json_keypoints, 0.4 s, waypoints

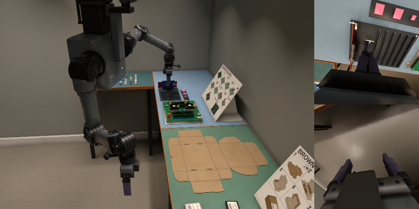R 313 -447 99, 0 0 -100, 24 -97 0, 94. L 185 758 86, 0 0 -100, 34 -94 0, 9. Base. Camera 673 -1230 897, -25 86 -45, 96 28 -1
{"right": {"points": [312.7, -446.7, 219.1, 299.4, -391.8, 98.9, 326.7, -502.4, 99.3]}, "left": {"points": [185.4, 757.8, 206.3, 190.1, 744.5, 86.3, 180.2, 771.2, 86.4]}, "base": [0.0, 0.0, 0.000]}

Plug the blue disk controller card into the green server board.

{"right": {"points": [312.9, -447.0, 219.2, 299.6, -392.0, 99.0, 326.9, -502.7, 99.4]}, "left": {"points": [285.5, 640.7, 216.5, 288.9, 631.1, 96.6, 282.1, 649.9, 96.5]}, "base": [0.1, 0.0, 0.000]}
